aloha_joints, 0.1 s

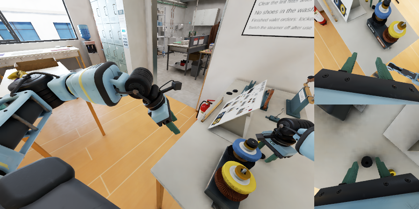R joints 108 29 -99 43 -86 75 -106, 663 -347 803, 1 0 -100, 87 50 1, 49. L joints 122 47 -86 120 -87 61 9, 474 84 1025, 23 -52 -83, -91 -42 1, 54. Torso joints 406. Base. Camera 193 35 1326, 73 32 -60, 40 -92 0
[2.133, 0.822, -1.494, 2.092, -1.519, 1.072, 0.157, 0.49, 1.884, 0.506, -1.733, 0.747, -1.496, 1.303, -1.852, 0.45, 0.406, 0.000, 0.000, 0.000]

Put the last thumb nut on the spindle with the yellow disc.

[2.133, 0.822, -1.494, 2.093, -1.519, 1.071, 0.157, 0.49, 1.874, 0.500, -1.732, 0.736, -1.497, 1.294, -1.858, 0.45, 0.406, 0.000, 0.000, 0.000]
